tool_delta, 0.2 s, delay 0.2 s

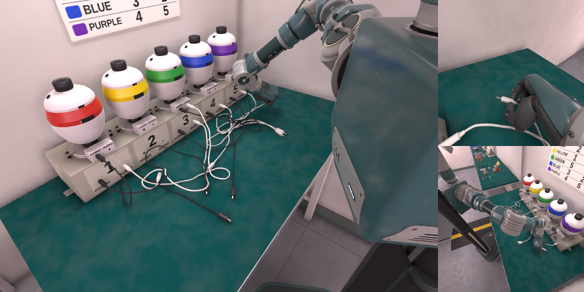R 185 502 931, 3 89 46, 100 0 -7, 0, tips 18 35 106, 18 56 108, 7 44 70, -10 40 62, -21 40 56. Base. Camera 538, -2 62 78, 100 3 0

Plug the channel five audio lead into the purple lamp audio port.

R502500498500500500501t500505499i501495498m500500496r500500496l500501497 B500500500
